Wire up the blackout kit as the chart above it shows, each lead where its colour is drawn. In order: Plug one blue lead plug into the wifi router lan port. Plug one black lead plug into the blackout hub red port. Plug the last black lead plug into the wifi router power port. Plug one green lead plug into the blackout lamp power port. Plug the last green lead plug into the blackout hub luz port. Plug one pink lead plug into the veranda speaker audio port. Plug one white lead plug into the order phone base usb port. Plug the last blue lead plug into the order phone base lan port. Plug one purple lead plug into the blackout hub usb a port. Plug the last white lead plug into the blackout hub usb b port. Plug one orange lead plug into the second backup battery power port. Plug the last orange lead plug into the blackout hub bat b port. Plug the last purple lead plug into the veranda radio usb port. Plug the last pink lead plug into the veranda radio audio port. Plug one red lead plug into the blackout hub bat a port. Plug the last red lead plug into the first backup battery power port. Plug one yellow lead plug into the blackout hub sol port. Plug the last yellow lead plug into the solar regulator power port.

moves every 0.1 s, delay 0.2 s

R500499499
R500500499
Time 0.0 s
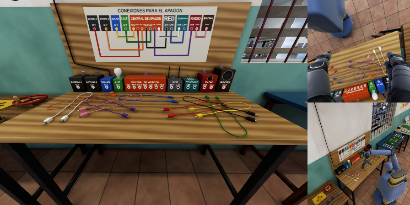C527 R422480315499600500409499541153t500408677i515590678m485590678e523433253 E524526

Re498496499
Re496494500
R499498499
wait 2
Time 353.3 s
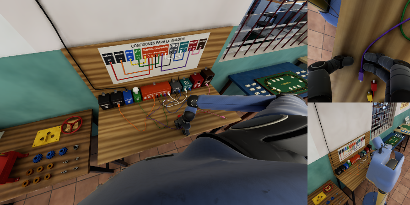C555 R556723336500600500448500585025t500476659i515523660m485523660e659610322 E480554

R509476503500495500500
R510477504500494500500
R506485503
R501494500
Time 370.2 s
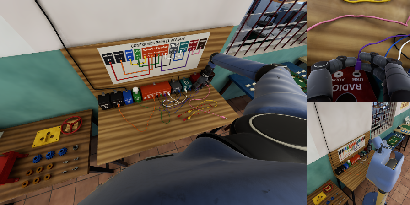C555 R617715444487599491407485467007t500483658i515510661m485515661e644590352 E480554

R498498504
R498498504
R498498504t500509496i500492496m500491496
R497498505t500510495i500491495m500490495
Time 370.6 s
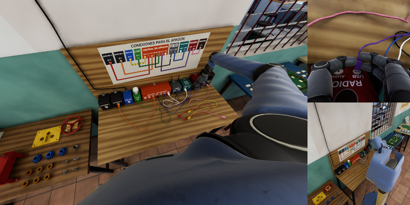C555 R616715447487599491407485467007t500483658i515510660m485515661e641590354 E480554

R497498506t500511494i500490494m500489494
R496498507i500490495
R496498508
hold
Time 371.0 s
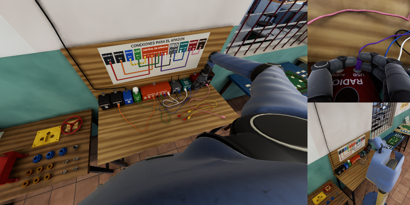C555 R616715448488599491407485467007t500484658i515510660m485516661e640591356 E480554

hold
R498497500e490501510
R499497497e494499506
hold
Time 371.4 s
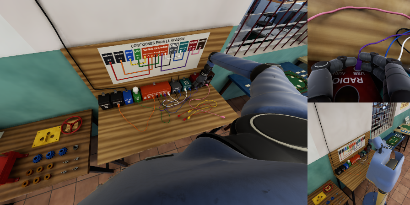C555 R616715449487599492407485466007t500484658i515510660m485516661e641590355 E480554

R499497498
hold
hold
hold
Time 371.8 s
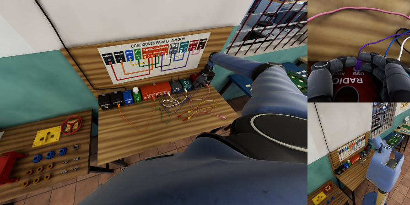C555 R616715448487599492407485466007t500484658i515509660m485515661e641590354 E480554

Ri500491495
Rt500505497i500498497m500495496
Rt500497500i500507499m500503498
Rt500492502i500511500m500507499
Rt500492501i500512500m500507499
Rt500495500m500506500
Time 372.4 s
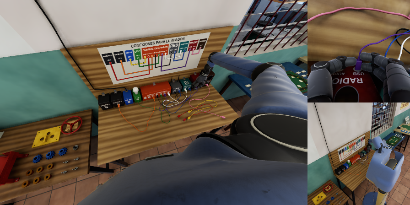C555 R616715448487599492407485466018t500479659i515517660m485520660e641590354 E480554

Ri500503500m500504500
hold
hold
Rt500501500
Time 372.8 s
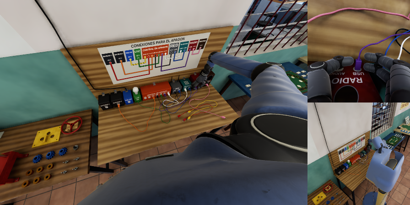C555 R616715448487599491407485466026t500475659i515523660m485525660e641590355 E480554

R500494497m500499500
R502484494500502499500
R505475486501506498500m500498500
R510474471502516496500
R514478457503525494500
